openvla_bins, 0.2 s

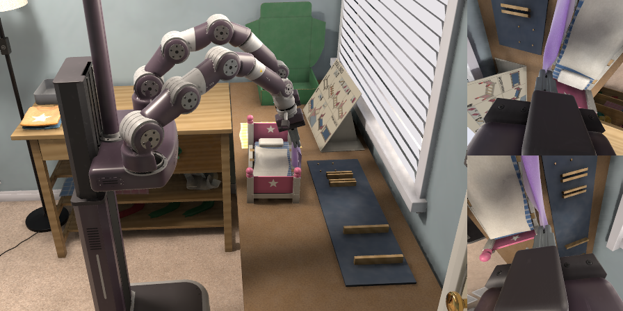R 226 -45 1877, 30 82 49, 96 -26 -14, 2. L 229 -130 2027, 29 80 52, -96 25 14, 2. Base. Camera 1876, -2 -86 -50

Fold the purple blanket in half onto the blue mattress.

128 128 128 128 128 128 3 128 128 128 128 128 128 3 128 128 128
